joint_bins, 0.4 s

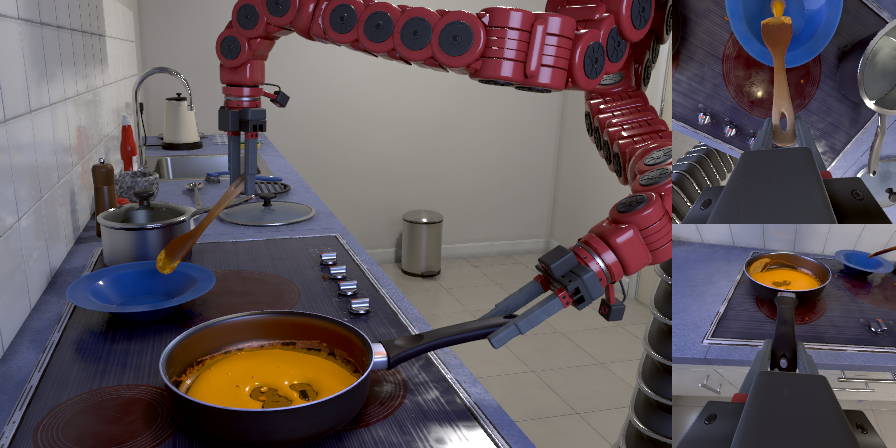R joints -85 21 -15 4 -71 -23 86, 130 529 978, 62 58 -53, 68 -73 0, 33. L joints 70 33 -30 3 6 -35 70, 622 430 1090, 1 5 -100, 99 -17 0, 29. Torso joints 783. Camera -96 1245 1315, 52 -81 -26, -84 -54 0

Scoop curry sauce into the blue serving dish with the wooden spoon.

128 128 128 128 128 128 128 90 128 128 128 128 128 128 128 0 128
